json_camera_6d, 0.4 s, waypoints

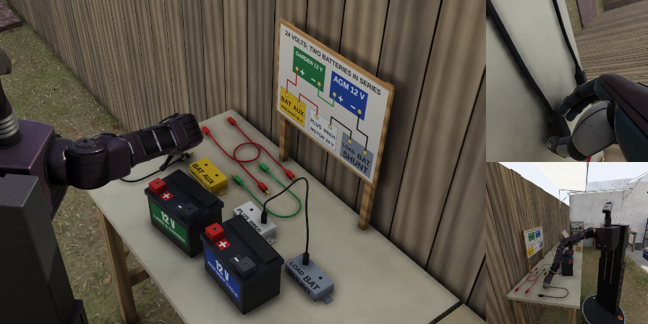R -203 -19 2018, 42 44 79, -62 -50 60, 28, tips 12 19 105, 19 60 106, 5 60 105, -8 34 55, -18 33 50. Base. Camera 2115, 0 -76 -65
{"arm": {"position": [-0.203, -0.019, 2.018], "rotation": [-0.661, 0.748, -0.062, -0.621, -0.499, 0.605], "gripper": 0.028, "thumb": [0.012, 0.019, 0.105], "index": [0.019, 0.060, 0.106], "middle": [0.005, 0.060, 0.105], "ring": [-0.008, 0.034, 0.055], "little": [-0.018, 0.033, 0.050]}, "base": [0.000, 0.000, 0.000]}

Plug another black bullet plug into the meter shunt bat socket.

{"arm": {"position": [-0.202, -0.019, 2.018], "rotation": [-0.660, 0.748, -0.062, -0.620, -0.498, 0.606], "gripper": 0.017, "thumb": [0.012, 0.025, 0.105], "index": [0.020, 0.054, 0.106], "middle": [0.005, 0.055, 0.105], "ring": [-0.008, 0.034, 0.056], "little": [-0.018, 0.033, 0.050]}, "base": [0.000, 0.000, 0.000]}
